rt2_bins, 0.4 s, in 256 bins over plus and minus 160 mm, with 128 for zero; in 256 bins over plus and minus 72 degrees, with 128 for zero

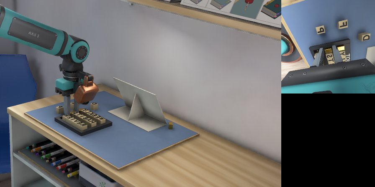R 586 -6 820, 0 1 -100, 100 -3 0, 29. Camera -392 -1174 1490, 70 61 -36, 68 -73 7

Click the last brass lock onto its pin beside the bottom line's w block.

0 128 128 138 128 128 128 188
